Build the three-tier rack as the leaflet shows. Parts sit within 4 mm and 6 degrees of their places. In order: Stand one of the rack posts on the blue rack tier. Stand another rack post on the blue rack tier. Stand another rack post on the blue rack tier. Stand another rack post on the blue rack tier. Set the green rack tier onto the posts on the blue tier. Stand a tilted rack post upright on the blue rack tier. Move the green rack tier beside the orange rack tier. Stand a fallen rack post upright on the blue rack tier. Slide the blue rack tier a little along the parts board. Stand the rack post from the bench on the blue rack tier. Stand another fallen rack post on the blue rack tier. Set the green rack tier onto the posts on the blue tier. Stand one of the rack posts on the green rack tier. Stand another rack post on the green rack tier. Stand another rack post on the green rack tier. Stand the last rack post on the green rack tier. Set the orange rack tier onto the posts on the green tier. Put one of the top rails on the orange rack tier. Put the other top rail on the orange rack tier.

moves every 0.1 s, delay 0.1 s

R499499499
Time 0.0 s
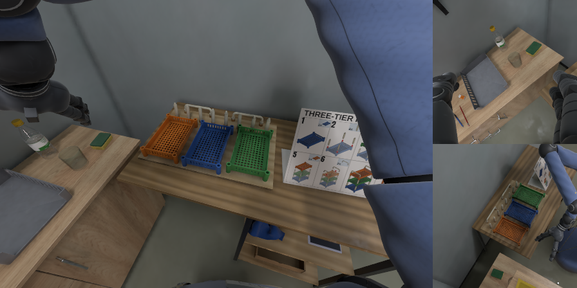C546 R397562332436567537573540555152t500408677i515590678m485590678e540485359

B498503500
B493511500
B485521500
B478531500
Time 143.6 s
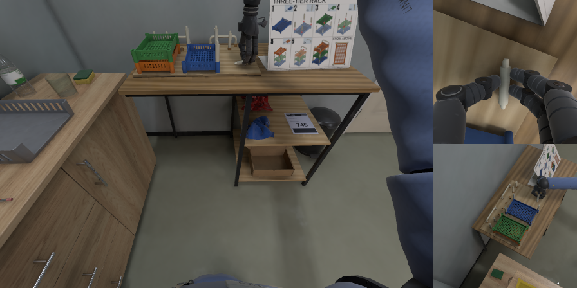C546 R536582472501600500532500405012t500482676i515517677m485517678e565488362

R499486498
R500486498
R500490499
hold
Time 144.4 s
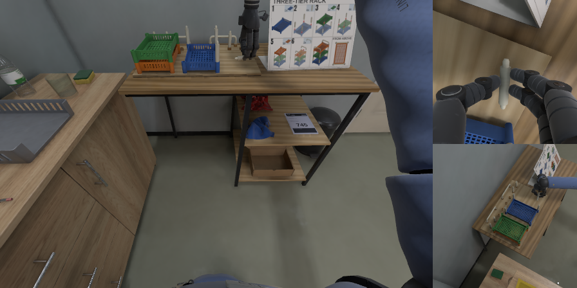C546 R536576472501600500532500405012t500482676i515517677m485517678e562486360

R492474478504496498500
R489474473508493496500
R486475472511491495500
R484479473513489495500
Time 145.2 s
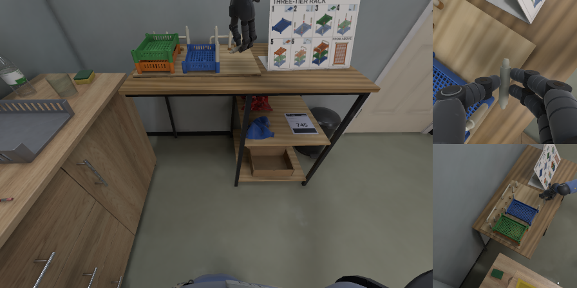C546 R526559452511594531555521419012t500482676i515517677m485517678e584462342

R485482474513488495500
R484482474513489494500
R482484476513489494500
R481487479514488494500
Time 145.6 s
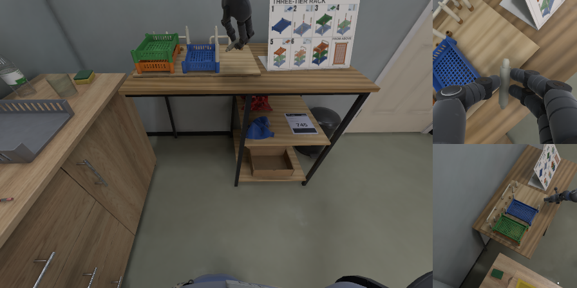C546 R519551442511585551570530435012t500482676i515517677m485517678e592454333

R481492484514488494500
R480495487513488494500e506504502
R477499491513488494500e503508508
R476502495514489494500e496505507
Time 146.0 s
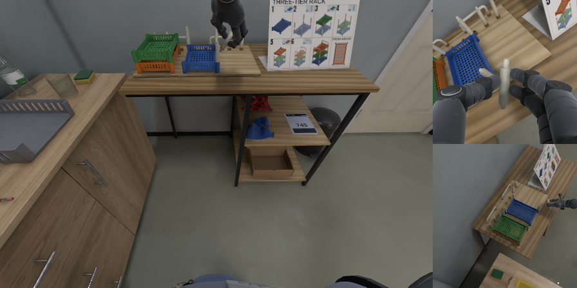C546 R511548437508572569582534455012t500482676i515517677m485517678e594451328

R474503496515489494500
R474503496515488494500
R475504497514488494500
R475505497514488494500
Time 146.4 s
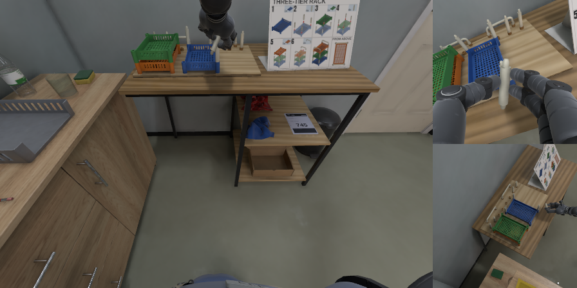C546 R500549436500555584591534477012t500482676i515517677m485517678e591451330

R475505498514488494500e486504508
R474504498515488494500e486505510
R474504500515488494500e493515517
R474506504514488494500e507531527
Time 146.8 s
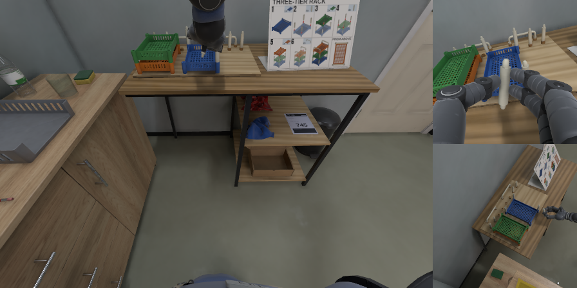C546 R489551436489537592596527500012t500482676i515517677m485517678e584452333

R474508510514488494500e511534528
R473508515514488494500e512535527
R473508517514488494500e513533524
R475508518513489495500e515532521
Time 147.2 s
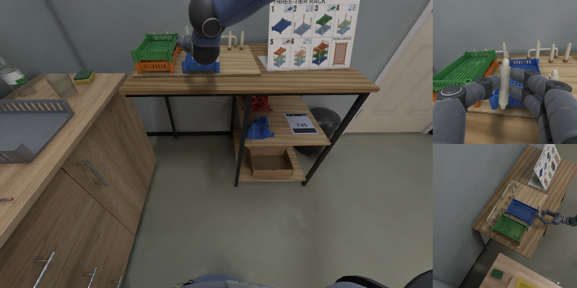C546 R478554441476520595597516521012t500482676i515517677m485517678e586464343

R477508519512489495500e512529518
R478507519511490496500e505524515
R481505516510491497500e499518512
R485503512508493497500e496513509
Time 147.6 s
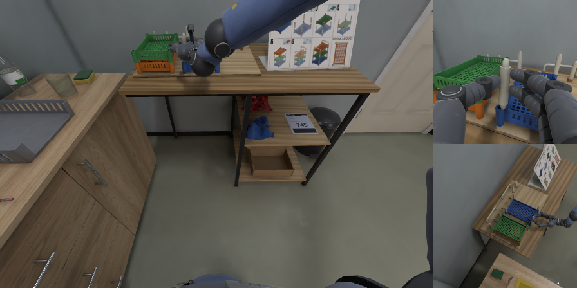C546 R468558449465506593594504535012t500482676i515517677m485517678e589476351

R491501508505495498500e496508506
R495499503e497503503
R498498500501498500500e498501501
Re499502501
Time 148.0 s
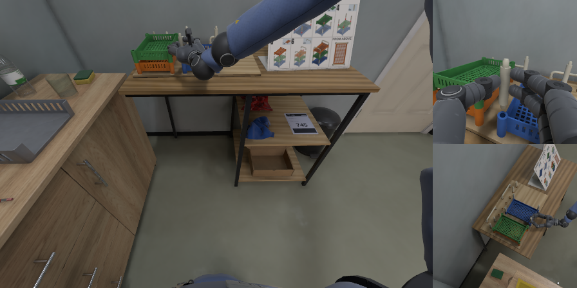C546 R465559452460501592592500540012t500482676i515517677m485517678e588480354

hold
hold
R499499499
R499500499
R500505498501500500500e505513506
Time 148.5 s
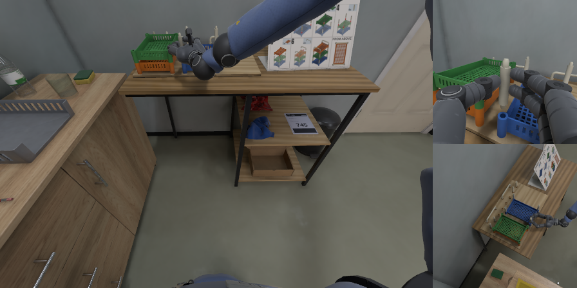C546 R465559452459501591591500541012t500482676i515517677m485517678e588479354

R500510498e510522510
R501513499e506519510
R499511499
R498510498
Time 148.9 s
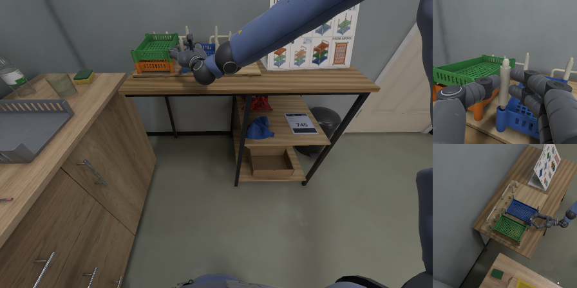C546 R465564452460500591591500540012t500482676i515517677m485517678e591485356

R498509498
R499505499
R499501499
hold
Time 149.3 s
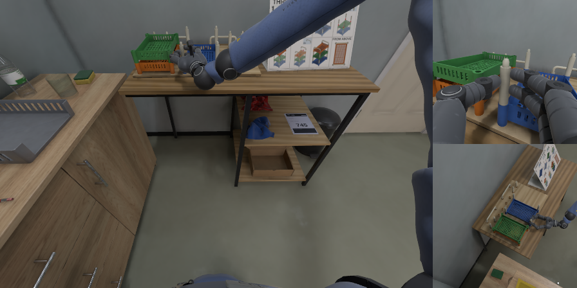C546 R465567452459500591591500541012t500482676i515517677m485517678e588487358

hold
Rt500503499i500497499m500497499
R499499499t500499500i500499500m500499500
Rt500498500i500502500m500502500
Rt500497500i500503500m500503500
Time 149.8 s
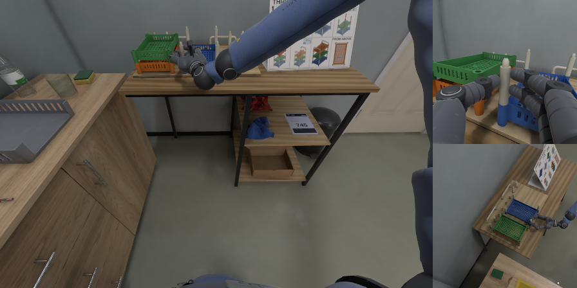C546 R465567452459500591591500541014t500481676i515517678m485517678e588487358

Rt500497500i500504500m500504500
Rt500494500i500506500m500507500
Ri500505500
Rt500496500i500504500
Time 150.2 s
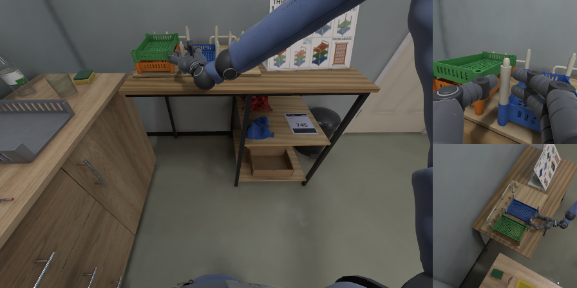C546 R465567451459500591591500541024t500476676i515522678m485523678e588487358

hold
hold
hold
R502497492
R506495485
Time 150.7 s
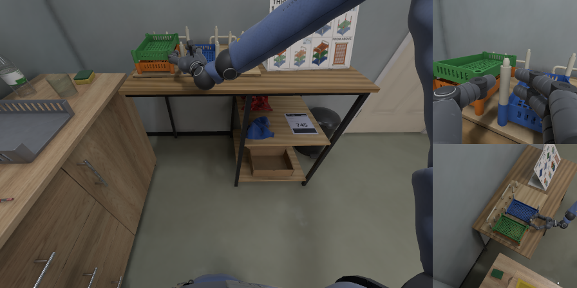C546 R465567451459500591591500541029t500474676i515525678m485526678e588487358

R508492479
R508492478t500495501i500505501m500504500
R507494480t500487501i500513501m500513500
R506495485t500479500i500521500m500521500
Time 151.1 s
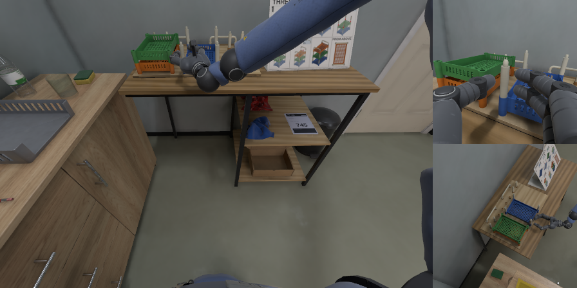C546 R469565443459500591591500541034t500471677i515527678m485527678e592483355

R503497492t500475500i500526500m500526500
Rt500473500i500528500m500527500
R498499499t500472500i500528500m500527500
Rt500476499i500528499m500527499
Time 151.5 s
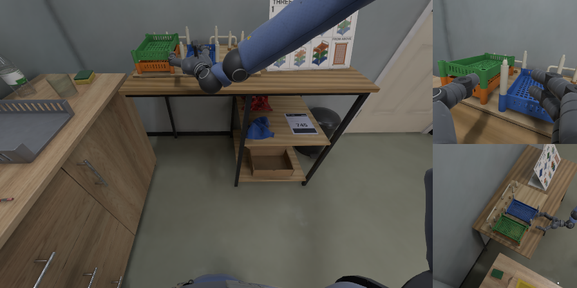C546 R470564440459500591591500541094t500441677i515557679m485557679e594482354

Rt500472499i500525500m500525500
Rt500483501i500520499m500521499
R499496499t500489500
R499492499t500496500e501495501
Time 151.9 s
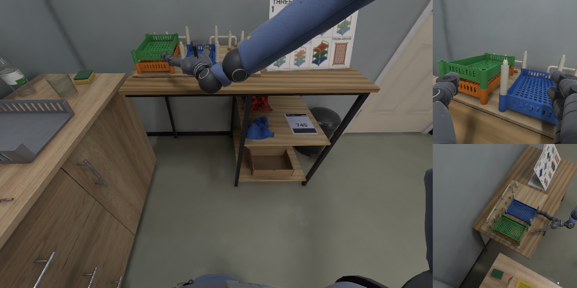C546 R470564440459500591591500541152t500411677i515588678m485588678e594482354

R499487499t500497499e500488501
R499481499e499483501
R499478499e501482501
R499474499e503480500
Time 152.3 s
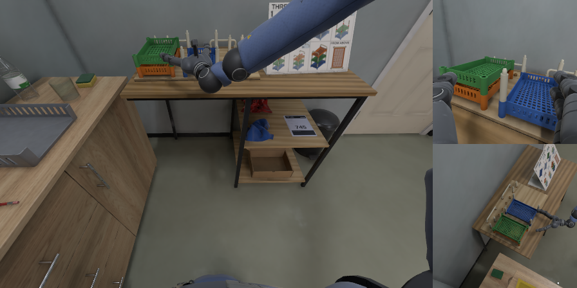C546 R470563440459500591591500541152t500408677i515590678m485591678e595483354

R499474499e503480500
R499475499e502480500
R499477499e501480501
R499478499e500480501
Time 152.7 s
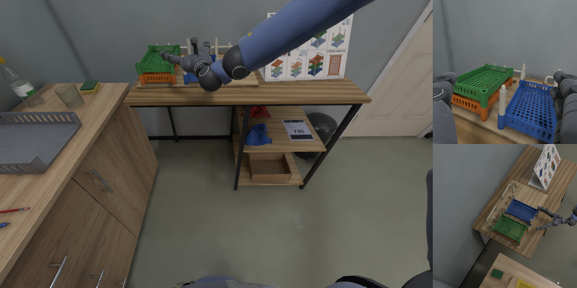C546 R470562440459500591591500541152t500408677i515590678m485591678e596483353

R499477499e500480501
R498477498e500480501
R499478498e500480501
R499478499e500480501
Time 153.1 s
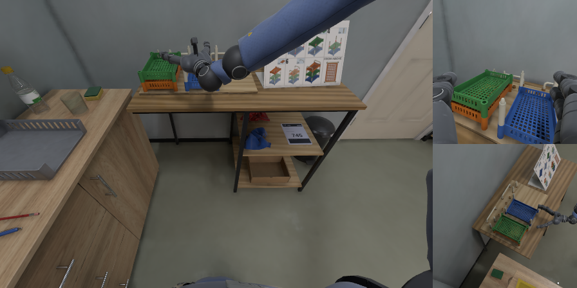C546 R470562440459500591591500541152t500408677i515590678m485591678e596483353

R499478499e500480501
R499477499e500480501
R499477499e500480501
R499476499e501480500
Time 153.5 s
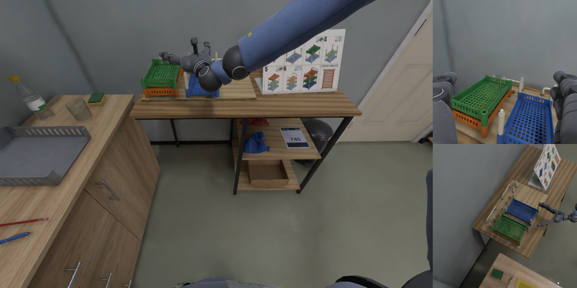C546 R470562440459500591591500541152t500408677i515590678m485591678e596483353

R498478499e500481501
R499478499e500481501
R499479499e500481501
R499480499e499481501
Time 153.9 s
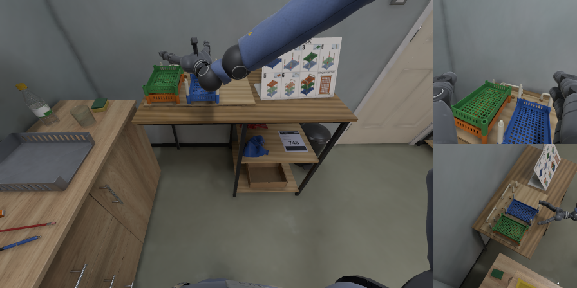C546 R470562440459500591591500541152t500408677i515590678m485591678e596483353

R499479498e500481501
R499478498e500481501
R498479499e500481501
R498480499e500482501
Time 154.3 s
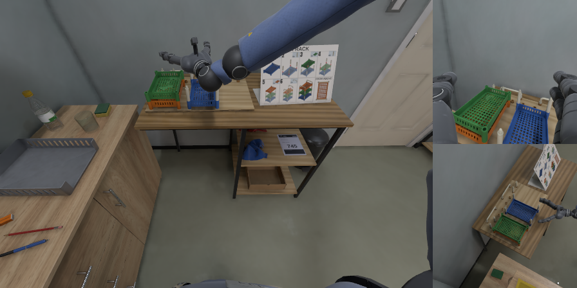C546 R470562440459500591591500541152t500408677i515590678m485591678e596483353

R499480499e500482501
R499480499e499482501
R499484499e497483502
R498488498e497486503
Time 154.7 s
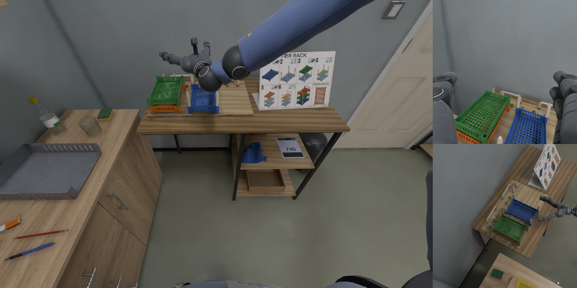C546 R470562440459500591591500541152t500408677i515590678m485591678e595483353

R498493498e498493502
Re500499501
hold
hold
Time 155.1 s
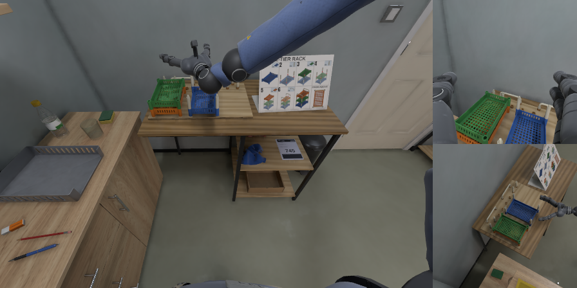C546 R470564440459500591591500541152t500408677i515590678m485591678e594482353

R499498499
hold
B502500502
B509500507
B518499513
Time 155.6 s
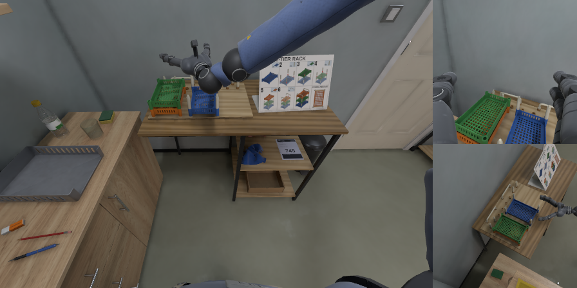C546 R470564440459500591591500541152t500408677i515590678m485591678e594482354

B526499520
B533499526
B539499530
B544499534
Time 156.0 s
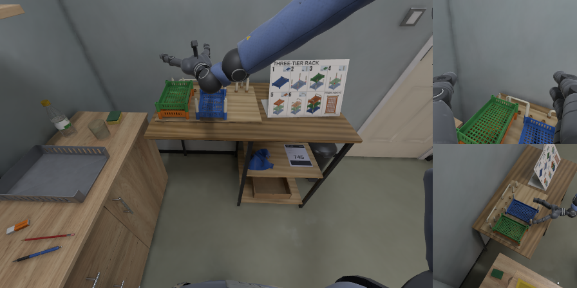C546 R470564441459500591591500541152t500408677i515590678m485591678e594482354

B546499536
B546499536
B545499535
B543499533
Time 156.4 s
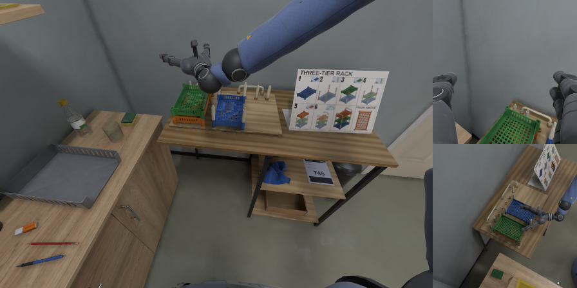C546 R470564440459500591591500541152t500408677i515590678m485591678e594482353

B538499530
B531499524
B523499518
B514500511
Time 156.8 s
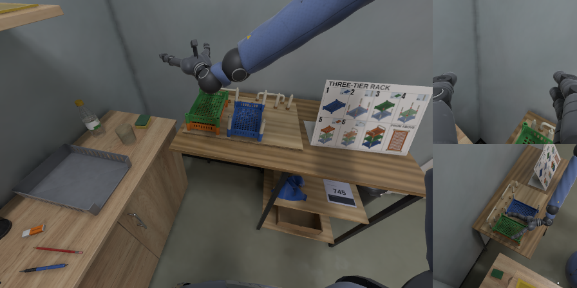C546 R470564439459500591591500541152t500408677i515590678m485591678e594482352

hold
hold
hold
hold
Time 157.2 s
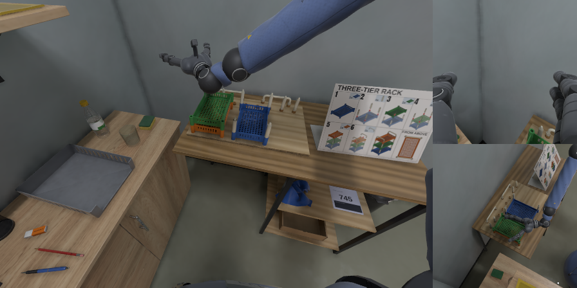C546 R470563439459500591591500541152t500408677i515590678m485591678e595481353

hold
hold
hold
hold
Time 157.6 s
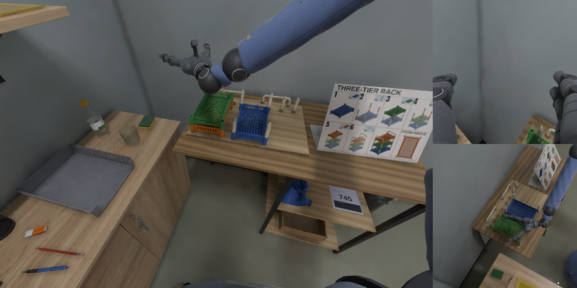C546 R470564440459500591591500541152t500408677i515590678m485591678e594482353

R501502498497502500500
R505505499494504499500
R509507499492506499500e534541510
R510507499491506499500e532549512
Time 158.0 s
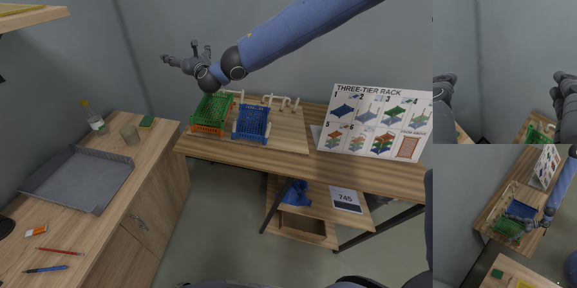C546 R471565440462504592592501538152t500408677i515590678m485591678e600487355

R511507500491507499500e521544512
R511507500491507499500e503524509
R511507499490508499500e489503506
R511508499489508498500e480491504
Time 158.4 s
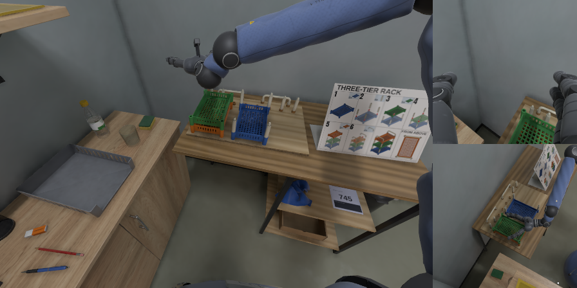C546 R476569440471517594596505529152t500408677i515590678m485591678e607503359

R513512500487510498500e478492505
R516516500485512498500
R517519502484513498500
R515521502484513498500e475494505
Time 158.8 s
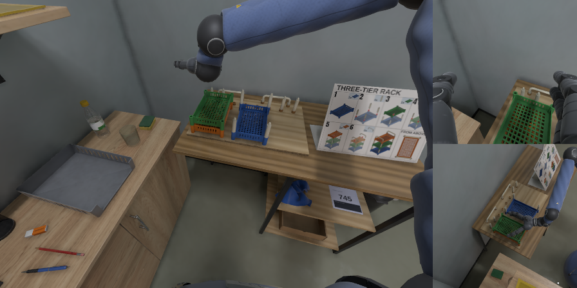C546 R483576441483534592599507515152t500408677i515590678m485591678e600500361

R513524502484512498500e471484501
R511525502483512497500e470482500
R511527502483512497500e468481499
R510529503484512498500e471488501
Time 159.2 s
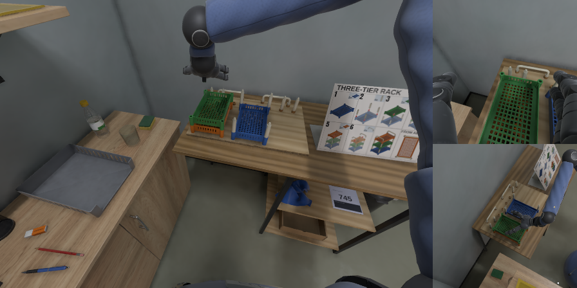C546 R490587442499555583600507497152t500408677i515590678m485591678e590495362

R509527504486511498500e474493502
R508524503487509499500e478496502
R505517502490507499500e486500502
R503510501493504499500
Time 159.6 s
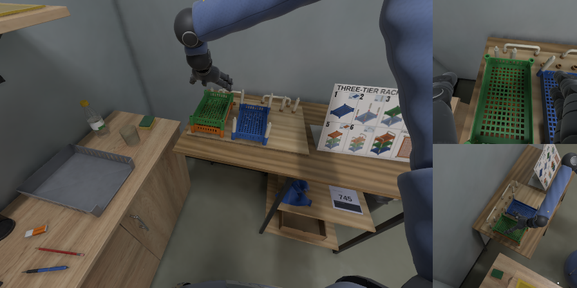C546 R495600443512571569598502480152t500408677i515590678m485591678e579490361

R501505500497502499500
hold
hold
R499498498500500500500
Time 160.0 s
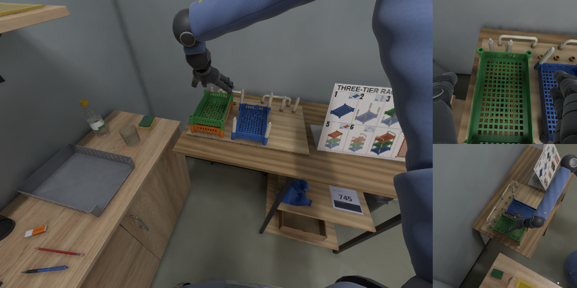C546 R496603444516575564597500476152t500408677i515590678m485591678e576491362

hold
R499500499
R499508500
R499517499
R499527499
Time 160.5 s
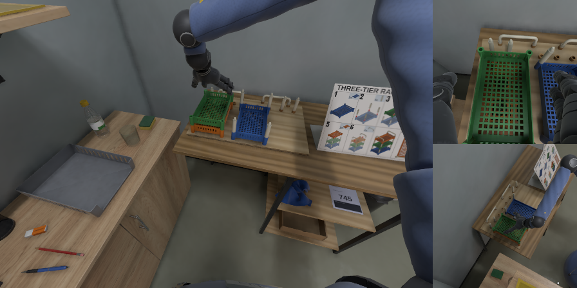C546 R496604444516575564597500476152t500408677i515590678m485591678e576492363

R499532499
R500533499500500500500
R500530498
R499526498e497517507
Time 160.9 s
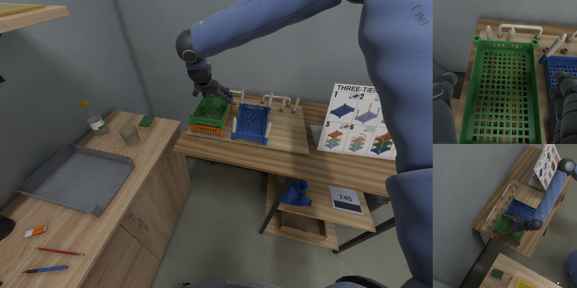C546 R496617444516576564597500476152t500408677i515590678m485591678e575500366

R499523498t500505500i500494500m500494500e497515506
R499518499e498514505
R499515499t500505500i500495500m500495500e500512504
R499508498i500495500m500495500
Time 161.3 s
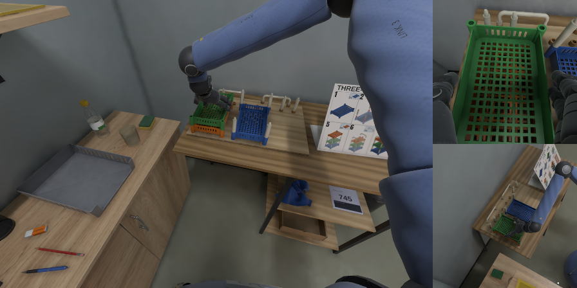C546 R496628444516576564597500476151t500412677i515585678m485586678e573506369

Rt500505502i500496501m500495502
Rt500517505i500488503m500487504
R499499499t500528507i500481505m500480506
R499497499t500528506i500480505m500479505
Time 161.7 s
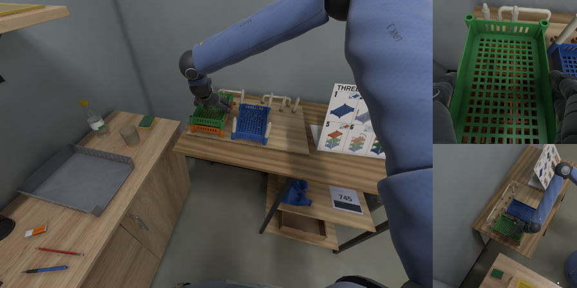C546 R496630444516576564597500476147t500413677i515583678m485584678e572507369

R500489499t500528505i500479504m500478504
R500477499
R501463499t500528505i500478504
R504456497t500527505i500479504
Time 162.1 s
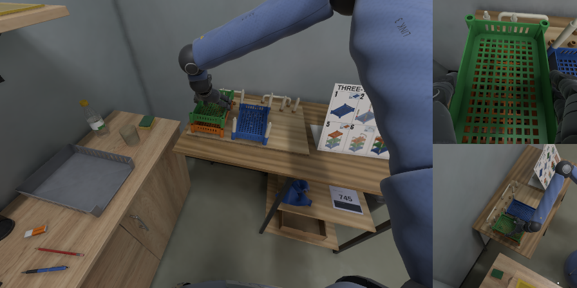C546 R496624444515576564597500476146t500415677i515583679m485583678e573505368

R514452495t500526505i500480504m500480505
R525456492500499500500t500524505i500481504m500481505e531475484
R536464490t500523505i500482504e541479482
R543473488499499500500m500482505e547486482
